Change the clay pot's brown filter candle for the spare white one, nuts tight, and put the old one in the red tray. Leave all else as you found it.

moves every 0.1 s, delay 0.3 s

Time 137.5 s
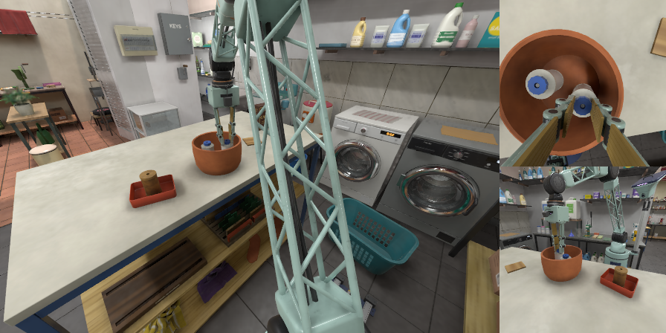C532 R472594464500600500589500545033e505469358

hold
R500500500500497500500
R500500500500483500500
R500500500500468500500
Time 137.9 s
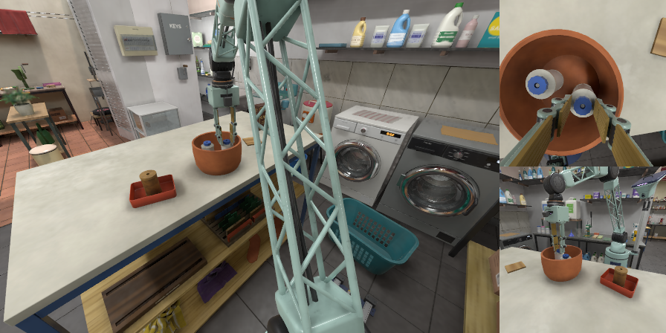C532 R472594464500600500589500545047e505469358

R500500500500460500500
R500500500500459500500
R500500500500459500500
R500500500500459500500
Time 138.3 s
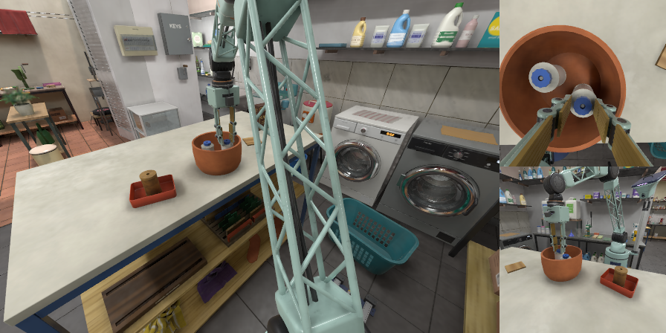C532 R472594464500600500576500565047e505469358

R500500500500459500500
R500500500500459500500
R500500500500459500500
R500500500500459500500
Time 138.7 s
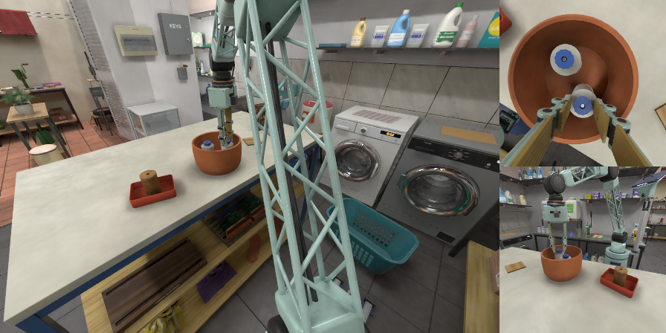C532 R472594464500600500526500597047e505469358

R500500500500459500500
R500500500500459500500
R500500500500459500500
R500500500500459500500
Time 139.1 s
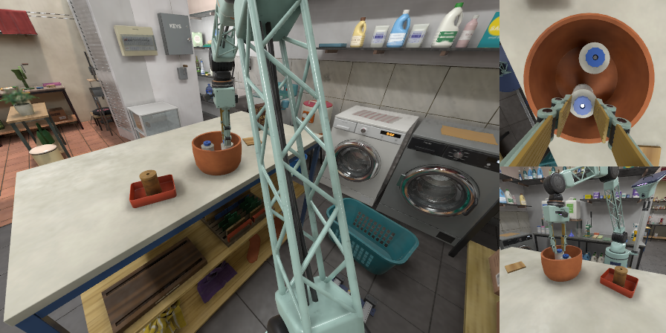C532 R472594464500600500466500594047e505468358

R500500500500459500500
R500500500500459500500
R500500500500459500500
R500500500500459500500
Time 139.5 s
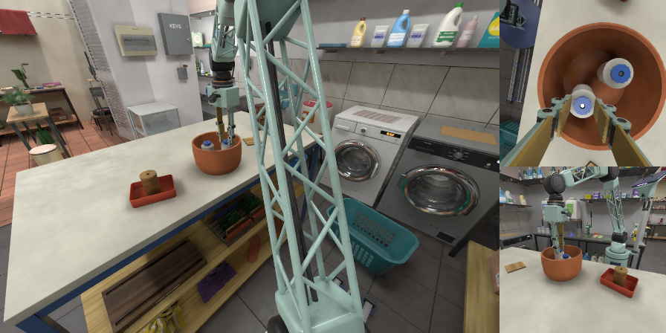C532 R472594464500600500418500557047e505468358

R500500500500459500500
R500500500500459500500
R500500500500459500500
R500500500500459500500
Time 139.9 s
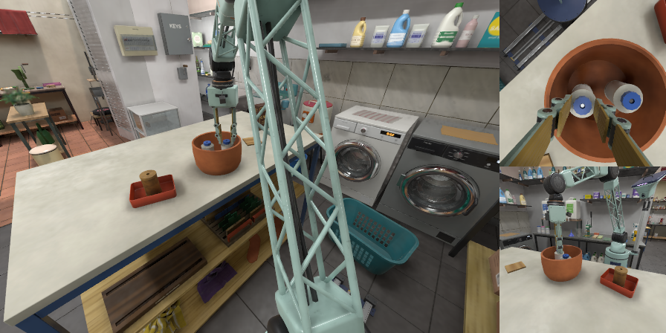C532 R472594464500600500400500500047e505468358

R500500500500459500500
R500500500500459500500
R500500500500459500500
R500500500500459500500
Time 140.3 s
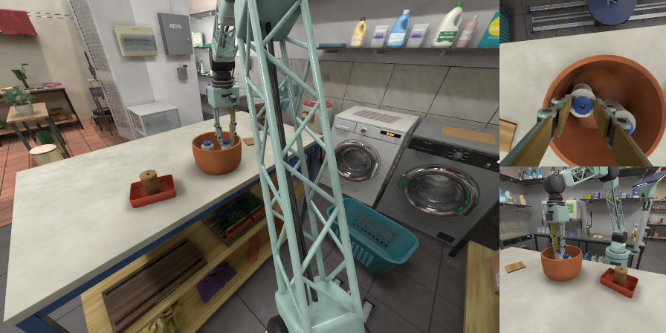C532 R472594464500600500418500443047e505469358

R500500500500459500500
R500500500500459500500
R500501500500459500500
R500500500501459500500
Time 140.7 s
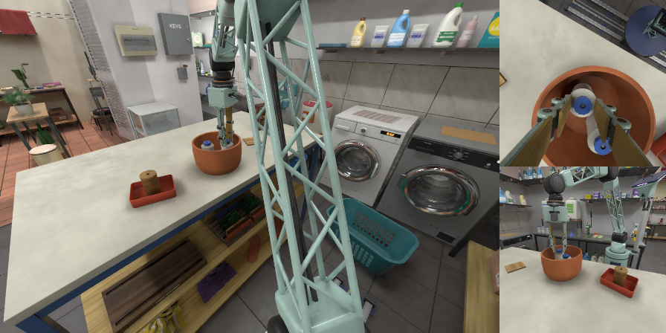C532 R472594464500600500466500406047e505469358

R500500500501459500500
R500499499500459500500
R500500500500459500500
R500501500500459500500
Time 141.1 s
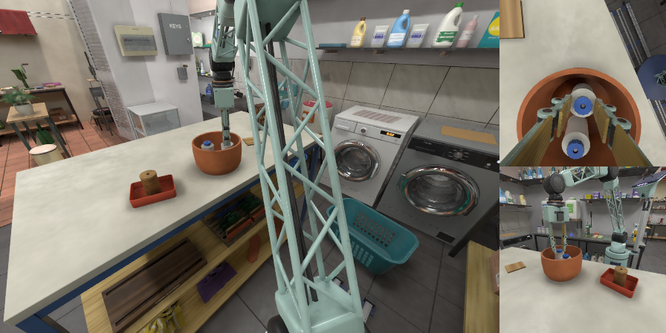C532 R472594464500600500526500403047e505469358

R500500500500459500500
R500500500500459500500
R500500500500459500500
R500500500500459500500
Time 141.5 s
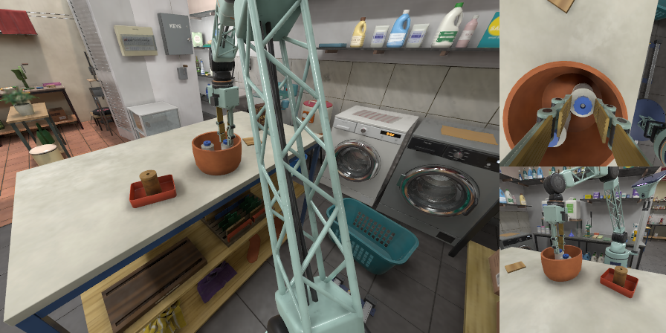C532 R472594464500600500577500436047e505468358

R500500500500462500500
R500500500500476500500
R500500500500491500500
hold
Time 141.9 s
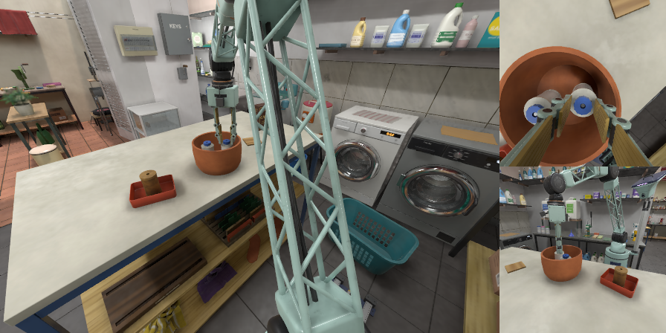C532 R472594464500600500600500491047e505468358

R500500500500501500479
hold
R500500500500500500500
hold
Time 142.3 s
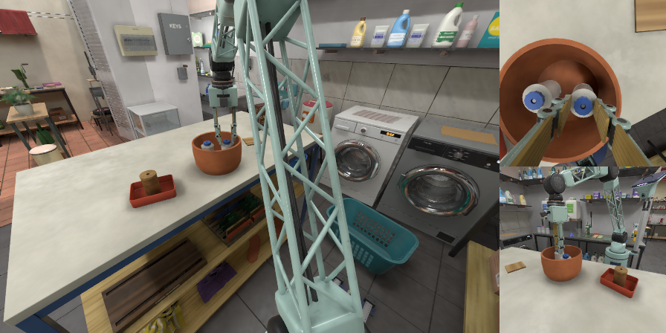C532 R472594464500600500599500513047e505469358

hold
R500500500500500500492
R500501500
R500505500
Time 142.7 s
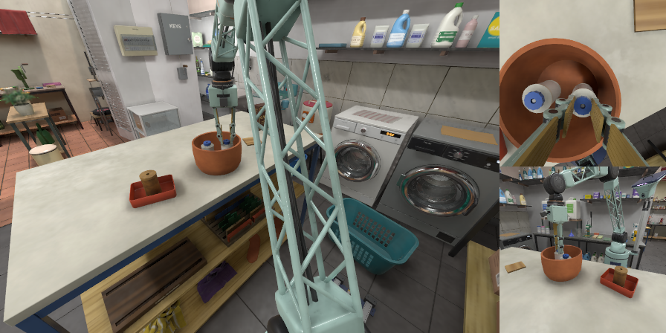C532 R472594464500600500599500513033e505468358

R500510500
R500511500
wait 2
R500511500500517500500
R500511500500534500500
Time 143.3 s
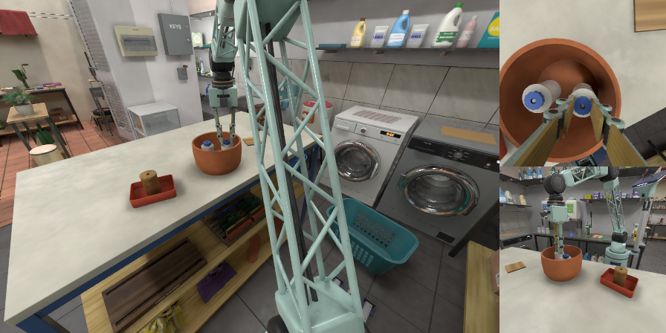C532 R472594464500600500599500513033e505469358

R500511500500541500500
R500511500500542500500
R500511500500542500500
R500511500500542500500
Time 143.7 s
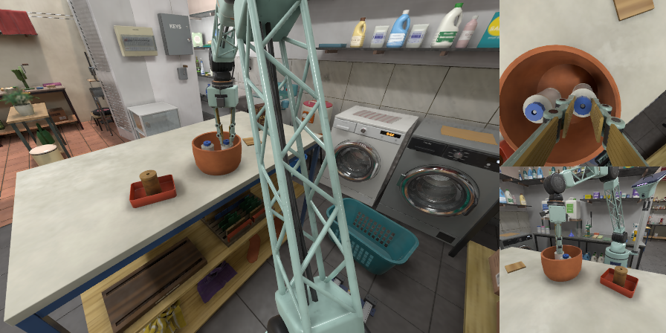C532 R472594464500600500598500482033e505469358

R500511500500542500500
R500511500500542500500
R500511500500542500500
R500511500500542500500
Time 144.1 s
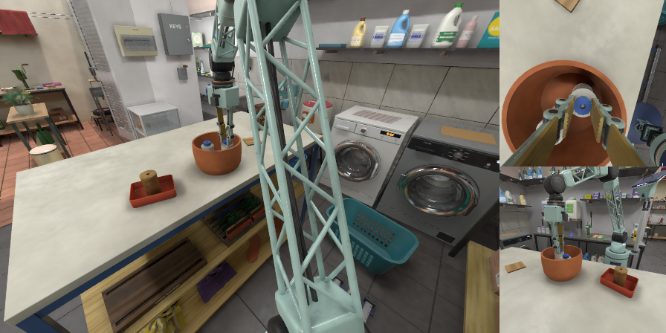C532 R472594464500600500570500429033e505469358

R500511500500542500500
R500511500500542500500
R500511500500542500500
R500511500500541500500
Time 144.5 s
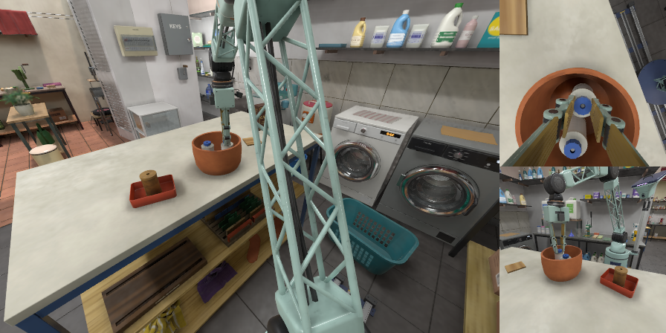C532 R472594464500600500517500401033e504469358

R500511500500541500500
R500511500500542500500
R500511500500542500500
R500511500500542500500
